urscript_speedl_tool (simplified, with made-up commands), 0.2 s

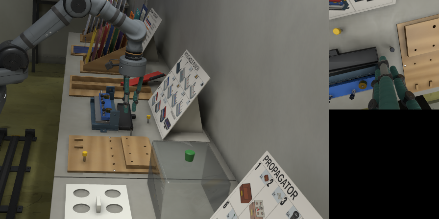R -65 646 1691, 0 100 0, 63 0 -77, 26. Base. Camera 742, 4 35 93, 99 -12 0

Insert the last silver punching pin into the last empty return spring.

speedl(in_tool([-0.014, 0.131, 0.078, 0.00, 0.00, 0.00]), a=5)
rq_move(204)
set_base([0.000, 0.000, 0.00])
